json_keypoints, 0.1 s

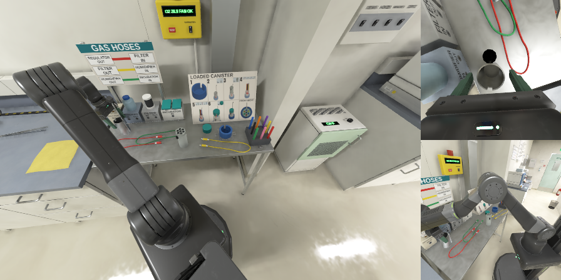R 695 -69 91, -20 -16 -97, -61 79 0, 83. Base. Camera -111 -52 664, 46 -43 -78, -68 -73 0
{"arm": {"points": [719.7, -49.4, 206.7, 726.6, -109.4, 91.0, 664.0, -27.7, 90.6]}, "base": [0.0, 0.0, 0.000]}

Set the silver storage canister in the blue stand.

{"arm": {"points": [719.1, -49.8, 206.5, 713.9, -93.8, 90.6, 675.7, -43.9, 90.4]}, "base": [0.1, 0.0, 0.000]}
